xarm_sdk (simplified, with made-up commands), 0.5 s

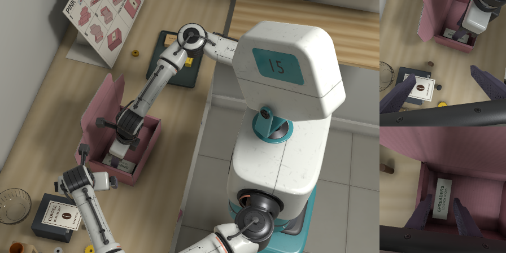R 526 -7 886, 25 -1 -97, -7 -100 -1, 49. L 526 175 1019, 15 -34 -93, -91 -41 0, 128. Base. Camera 83 718 2399, 14 -51 -85, -95 -30 2
right.set_servo_cartesian([525.6, -6.5, 885.8, -179.7, -14.4, -4.0])
right.set_gripper_position(326)
left.set_servo_cartesian([526.3, 175.1, 1018.8, 180.0, -21.9, -65.7])
left.set_gripper_position(849)
base.move(0.0, 0.0, 0.0)

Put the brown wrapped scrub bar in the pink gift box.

right.set_servo_cartesian([526.7, -100.6, 933.0, -179.9, -14.1, -2.1])
right.set_gripper_position(478)
left.set_servo_cartesian([526.3, 175.2, 1018.8, 180.0, -21.9, -65.7])
left.set_gripper_position(850)
